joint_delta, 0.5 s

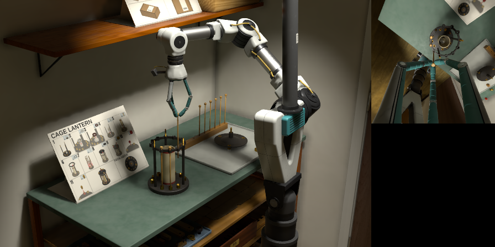R joints 133 11 -102 85 -51 91 -28, 429 99 350, -4 0 -100, 13 -99 -1, 6, tips 0 -8 199, 8 5 199, -9 5 199. Torso joints 298. Base. Camera -777 1592 1108, 57 -73 -38, -79 -61 0

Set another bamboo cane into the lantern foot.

R433506458581433400541494t500511496i483492493m517491493 B500500500
